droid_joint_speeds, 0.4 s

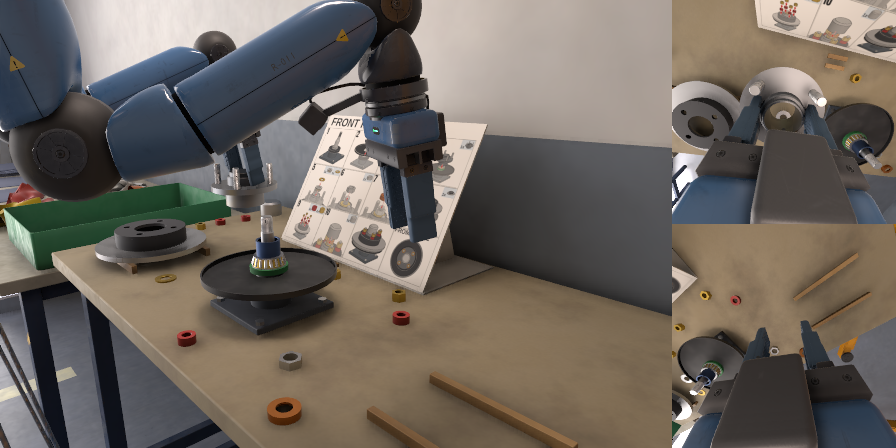R joints 25 9 110 0 -110 -1, 466 -396 188, 14 -6 -99, -42 -91 0, 47. L joints -17 15 98 -4 -102 16, 544 90 171, 20 1 -98, 0 -100 -1, 62. Torso joints 837. Base. Camera 41 -773 341, 62 74 -26, 76 -65 -2

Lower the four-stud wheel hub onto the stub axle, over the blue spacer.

[0.00, 0.00, 0.00, 0.00, 0.00, 0.00, 0.50, -0.51, 0.08, 0.13, -0.11, -0.25, 0.45, 0.45, 0.000, 0.000, 0.000, 0.000]
